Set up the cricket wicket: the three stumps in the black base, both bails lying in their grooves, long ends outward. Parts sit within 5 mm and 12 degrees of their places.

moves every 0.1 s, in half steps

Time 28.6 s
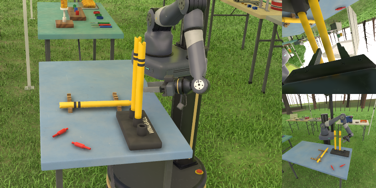C523 R519662645407521529470499405054e560575666

R471490418493496467500
R437490423492494465500
R420488433492492465500
R410486449494492466500
R403486463493494467500
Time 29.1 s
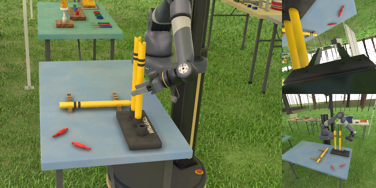C523 R503659626417551522475502403054e544565668

R400488481493494467500
R398490498495494468500
R400494515494494470500
R402500531492494469500
R408508544489492472500
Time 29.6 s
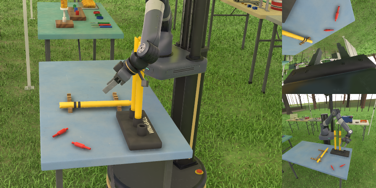C523 R477657625433573515481503402054e522553676

R415516555488492474500
R429528569490490477500
R445538577488488481500
R462548584487486482500
R477554590489486483500
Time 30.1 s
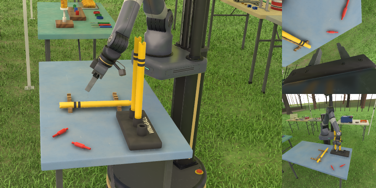C523 R456667645451587500492495400054e506546688

R493558591490486481500
R504556591490486481500
R509556593493486480500
R511554594493486478500
R511552596493486478500
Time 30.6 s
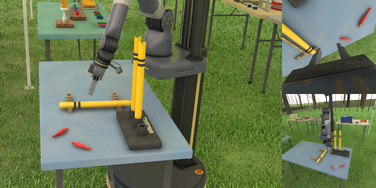C523 R456681667467594488503488401054e491547697

R511550596493484478500
R514548597494484476500
R516546598495486474500
R517544596495486474500
R517538590496486477500
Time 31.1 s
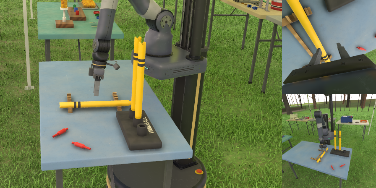C523 R459696697494597478514479403054e469555713

R514528570496488483500
R511522549498492489500
R507512526500496494500
R503502508
hold
